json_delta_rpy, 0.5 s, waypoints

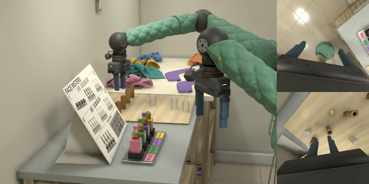R 825 -229 120, -1 0 -100, -45 -89 0, 32. L 395 517 236, 0 0 -100, 57 -82 0, 110. Camera 371 1767 642, 18 -95 -26, -98 -18 -1

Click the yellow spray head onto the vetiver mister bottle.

{"right": {"position": {"x": 36.6, "y": -78.8, "z": -26.0}, "rotation": {"roll": 0.0, "pitch": -0.3, "yaw": -0.1}}, "left": {"position": {"x": 0.0, "y": 0.7, "z": -0.4}}}
